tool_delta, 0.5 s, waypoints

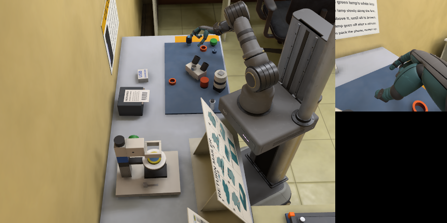R 111 1108 1408, -64 67 -36, -57 -10 81, 35, tips 13 6 104, 13 72 106, 5 36 63. Base. Camera 1225, -2 76 64, 100 3 0

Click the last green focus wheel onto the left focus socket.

R354506412488497528500t500500500i500500500m500500499 B500500500
